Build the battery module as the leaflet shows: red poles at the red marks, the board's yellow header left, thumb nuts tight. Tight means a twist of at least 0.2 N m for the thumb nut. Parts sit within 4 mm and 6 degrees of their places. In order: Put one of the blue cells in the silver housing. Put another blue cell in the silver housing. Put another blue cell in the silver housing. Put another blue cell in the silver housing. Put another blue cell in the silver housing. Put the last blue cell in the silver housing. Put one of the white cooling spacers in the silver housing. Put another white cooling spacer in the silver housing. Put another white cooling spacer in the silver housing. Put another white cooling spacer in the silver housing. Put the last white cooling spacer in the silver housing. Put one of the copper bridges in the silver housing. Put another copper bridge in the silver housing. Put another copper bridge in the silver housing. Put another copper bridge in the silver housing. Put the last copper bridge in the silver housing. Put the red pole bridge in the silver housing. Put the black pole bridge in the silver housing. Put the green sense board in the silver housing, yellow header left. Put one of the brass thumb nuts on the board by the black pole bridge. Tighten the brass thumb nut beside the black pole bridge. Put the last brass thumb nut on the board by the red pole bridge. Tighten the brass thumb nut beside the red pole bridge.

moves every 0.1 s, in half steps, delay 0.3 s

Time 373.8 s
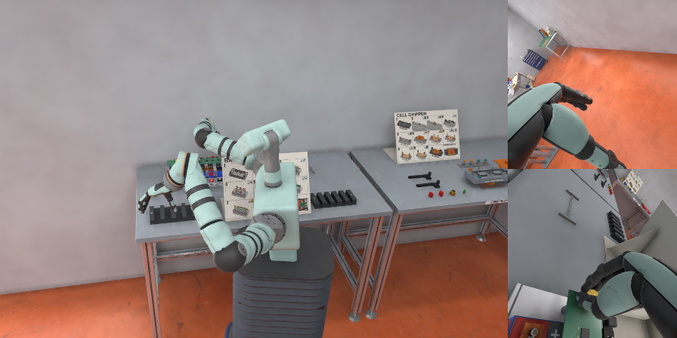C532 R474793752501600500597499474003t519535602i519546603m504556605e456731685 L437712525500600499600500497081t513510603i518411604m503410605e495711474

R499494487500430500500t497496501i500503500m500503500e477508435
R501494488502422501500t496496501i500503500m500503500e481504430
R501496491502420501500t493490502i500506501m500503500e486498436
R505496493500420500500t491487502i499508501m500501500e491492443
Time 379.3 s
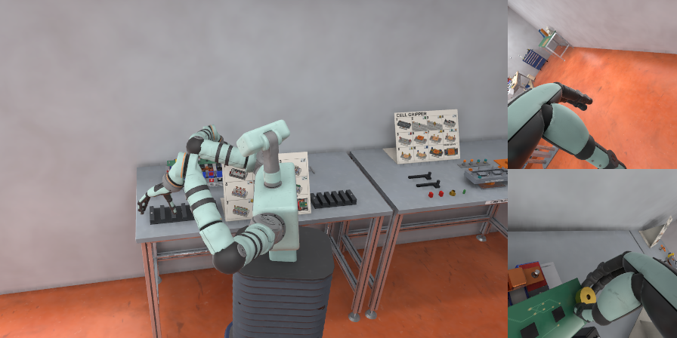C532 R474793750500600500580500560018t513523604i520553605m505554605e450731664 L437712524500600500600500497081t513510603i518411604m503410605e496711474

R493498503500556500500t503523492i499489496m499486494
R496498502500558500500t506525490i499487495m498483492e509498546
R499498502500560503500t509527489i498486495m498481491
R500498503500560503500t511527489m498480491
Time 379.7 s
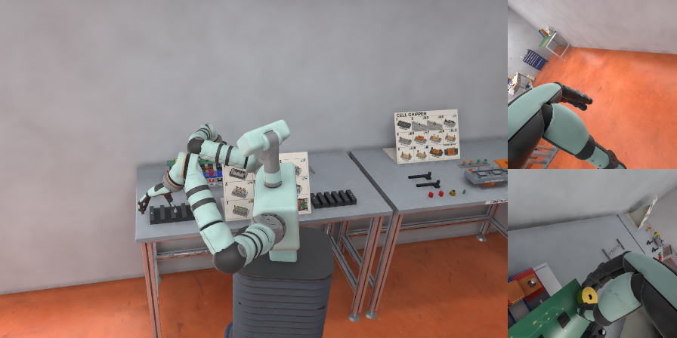C532 R473793751500600500594500534018t508524604i520553605m506557606e450734670 L437712524499600500600501497081t513510603i518411604m503410605e496711474

R500498503500558500500t513526489
R500498500499556502500t515525490i497489496
R500496497499536502500t511523491i498492497m499482492
R497496493t501515494i499495498m499481492
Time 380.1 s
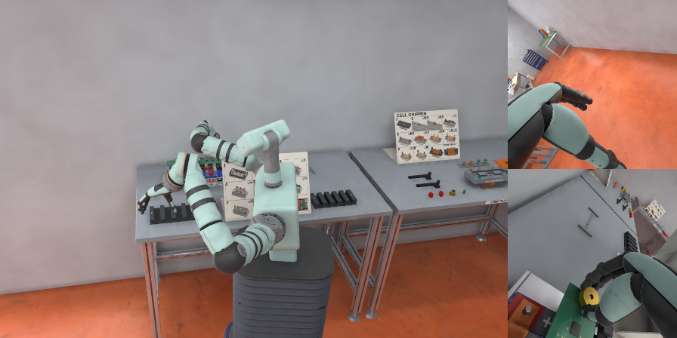C532 R473793752501600501599499490015t509526603i520549604m505558606e453733681 L437712524500600500600500497081t513510603i518411604m503410605e496711474

Rt496506498i500496499m500484494
Rt495503500i500496499m500486495
Rt495500501i500497499m500487496
Rt494496502i499498499m499489496
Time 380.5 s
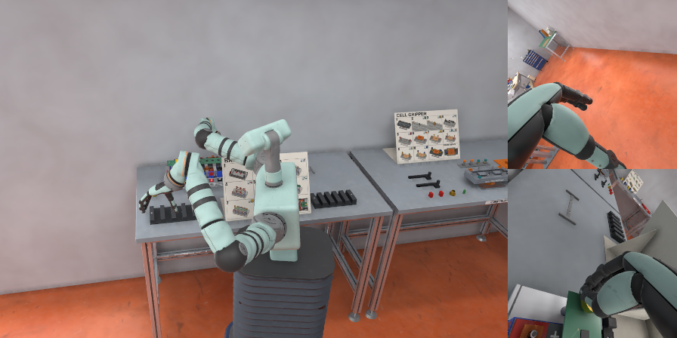C532 R474793752500600500597500474000t520541599i519546603m504555606e455732685 L438711525499600499600501497081t513510603i518411604m503410605e495711474

Rt494493503i499499500m499490497
Rt493491503i500499500m500491497
R500496497500500500500t493490503i500501500m500492497
hold
Rt494492503
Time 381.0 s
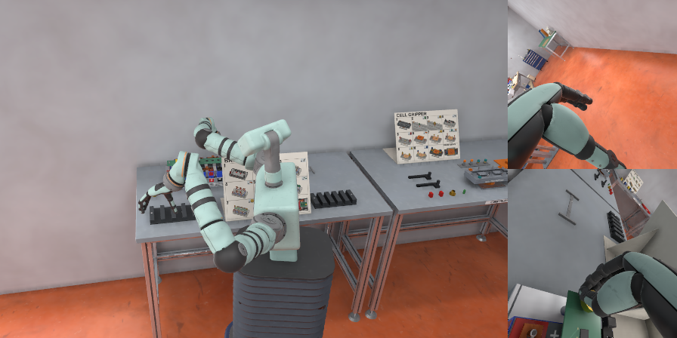C532 R474793752501600500597500474000t520540600i519548605m506556607e456732686 L437712525500600499600500497081t513510603i518411604m503410605e495711474

hold
hold
Rt494491503i500502500m499496498
Rt494486503i501507501m499501499
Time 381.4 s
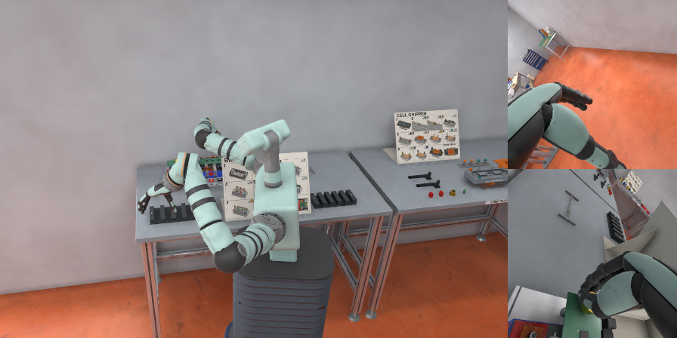C532 R475793753501600500597499474002t519537601i519549604m506555606e456732686 L437712524500600499600500497081t513510603i518411604m503410605e495711474

Rt494482503i501510501m500505499
Rt494480504i500510501m500506499
Rt493481503i500506500m500505499
Rt497492501m500503500
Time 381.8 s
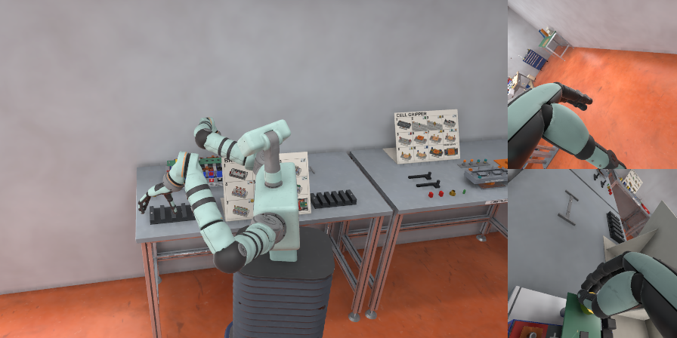C532 R474793753501600500597499474010t518533602i520555605m505556606e456732686 L437712524500600499600500497081t513510603i518411604m503410605e495711474

Rt499498500m500502500
Rt500501500m500501500
Rt500502500m500499500
hold
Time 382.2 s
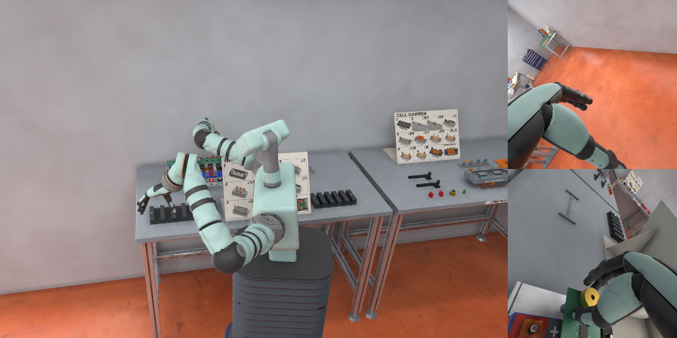C532 R473793752501600500597499474033t512516605i520560605m506562605e455732686 L437712524500600500600500497081t513510603i518411604m503410605e496711474

hold
R498500489499466502500m500499500
R495502479500434503500
R497498483502424501500e474512418
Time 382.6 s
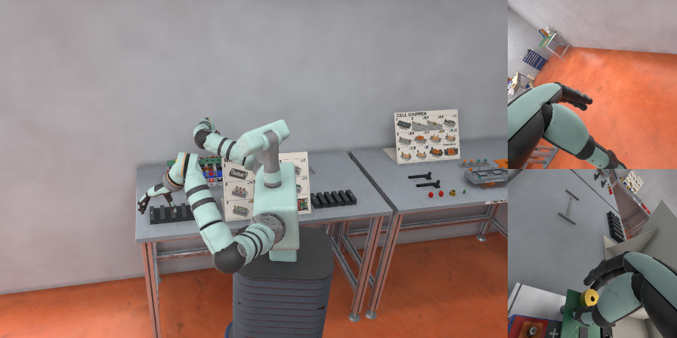C532 R474793752501600500597499474031t512518605i520561605m505561605e455732686 L437712524500600500600500497081t513510603i518411604m503410605e496711474

R500496493501422498500e483506430
R501496498501420498500
R502498501500426500500
R502498501500456500500
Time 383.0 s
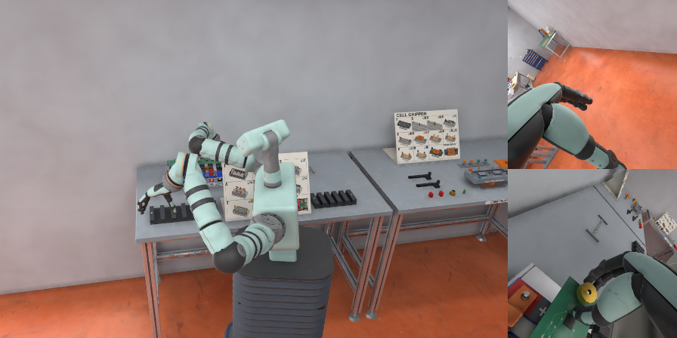C532 R473793749500600500596501528030t512518605i520561605m505561605e450734669 L437712524500600500600500497081t513510603i518411604m503410605e496711474

R502496501501484498500
hold
hold
Rt500503500i500498500
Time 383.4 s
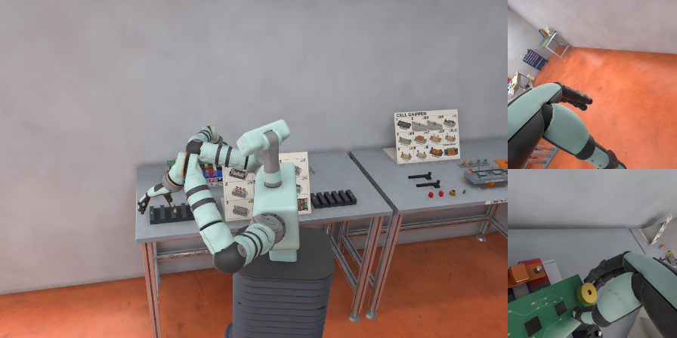C532 R473793749500600500580500560030t512518605i520561605m505561605e449733663 L437712524500600500600500497081t513510603i518411604m503410605e496711474

R503498500t500506500i500495500
hold
Rt500505500i500501500
Rt500505500i500501500
Rt500505500
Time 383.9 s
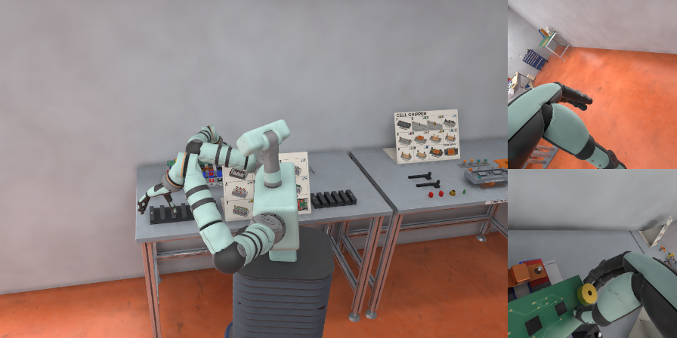C532 R473793749500600500580500560026t512521605i520559605m505561605e449734662 L437712524500600500600500497081t513510603i518411604m503410605e496711474

Rt500505500
Rt500503499i499497500m500498500
Rt501508497i499494499m500495499
Rt501514495i499491498m500492498
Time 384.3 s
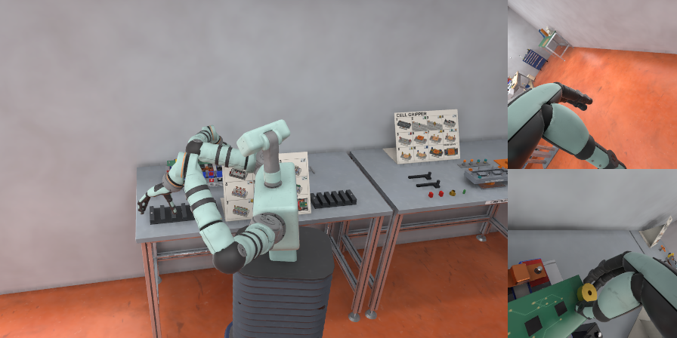C532 R473793749500600500580500560022t513527605i520560606m505561605e449734662 L437712524500600500600500497081t513510603i518411604m503410605e496711474

Rt501515494i499491497m500491497
Rt501516494
Ri499491498
Rt501515495
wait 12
Rt501509497i500496499m500496499
Rt500496500i502504500m498504500
Rt499495500i503504500m499505500
Rt497496500i504502500m501505500
Rt494498500i505498500m505503500
Rt493500500i505496500m507502500
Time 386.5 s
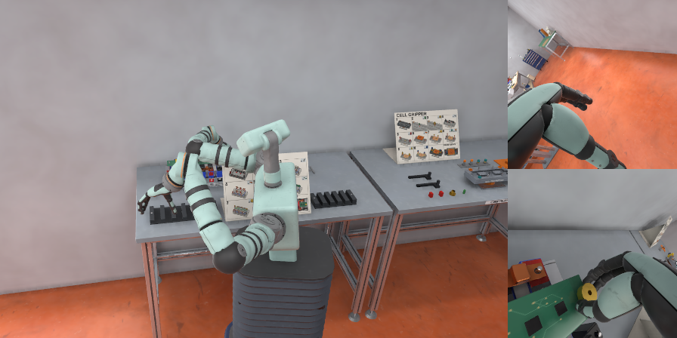C532 R473793749500600500580500560024t513525604i522561605m504562605e449734662 L437712524500600500600500497081t513510603i518411604m503410605e496711474

Rt495502500i504495500m505500500
Rt499508499i500494499m503496499
Rt504516497i495491499m500490499
Rt506521495i493489498m498487498
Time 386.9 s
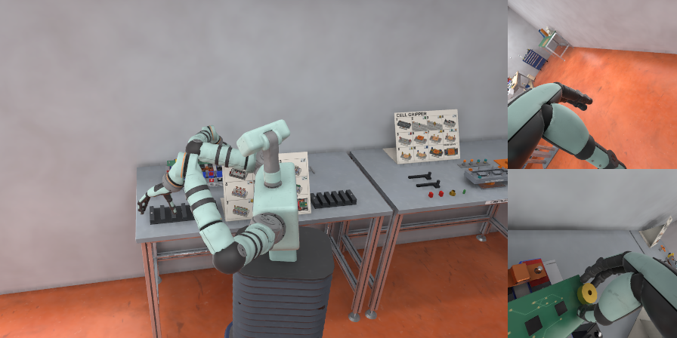C532 R473793749500600500580500560026t506523604i528558605m511565605e449734662 L437712524500600500600500497081t513510603i518411604m503410605e496711474

Rt509517496i495493499m497488498
Rt510516495i496494498m497489497
Ri495494498m496489496
Rt510517493m495489496
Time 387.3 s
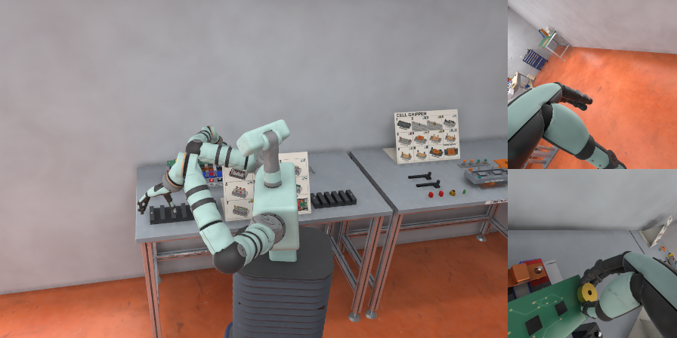C532 R473793749500600500580500560016t508529605i525554605m511560605e449734662 L437712524500600500600500497081t513510603i518411604m503410605e496711474

Rt510518493i494494498m494489497
Ri494494498m495488497
Rt510519493i493494498m495487497
hold
Rt511519493i495492497m497486496
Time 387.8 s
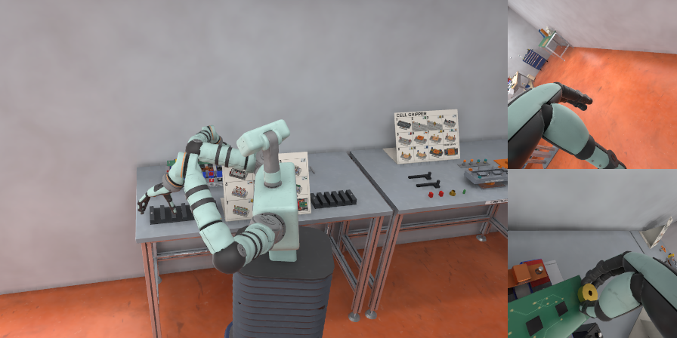C532 R472793750500600500579500561017t508529604i521557606m506560605e449734662 L437712524500600500600500497081t513510603i518411604m503410605e496711474

Rt512500500i496503500m496496499
Rt512498500i498505500m495501500
Rt510497500i500505500m496504500
Rt502497500i504502500m500506500
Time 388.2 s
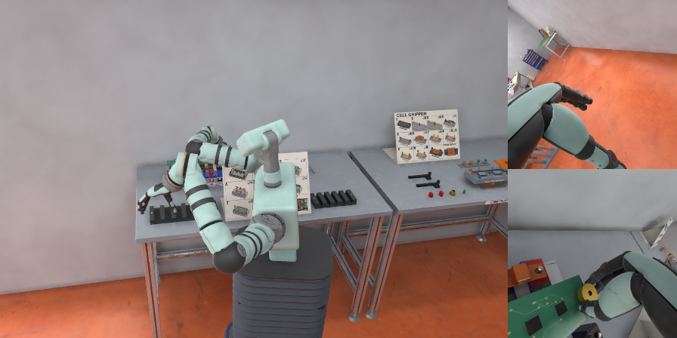C532 R473793749500600500579500561018t511528605i516560606m501556605e449733662 L437712524500600500600500497081t513510603i518411604m503410605e496711474

Rt493497500i509499500m506507500
Rt487498500i511494500m512506500
R503496500t487500500i510493500m512504500
Rt493505499i505492499m508499499
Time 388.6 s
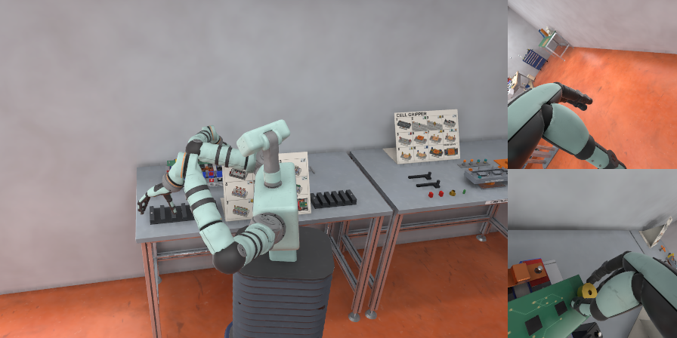C532 R473793749500600500580500561026t518524605i519564606m500561605e449734662 L437712524500600500600500497081t513510603i518411604m503410605e496711474

Rt500513497i498491498m503493498
Rt505520495i494489498m499488498
Rt509517495m498488497
Ri495494499
